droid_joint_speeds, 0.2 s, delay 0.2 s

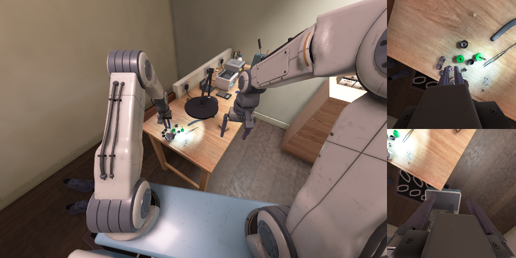R joints -15 9 122 0 49 15, 600 -101 990, 0 0 -100, 0 -100 0, 80. L joints 9 50 96 0 28 0, 767 262 802, 10 2 -99, 17 -99 0, 12. Torso joints 680. Camera 237 11 1419, 65 10 -75, 16 -99 0

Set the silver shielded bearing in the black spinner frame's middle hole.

[0.00, 0.00, 0.00, 0.00, 0.00, 0.00, 0.00, 0.15, 0.06, -0.09, 0.17, 0.03, -0.96, 1.00, 0.000]
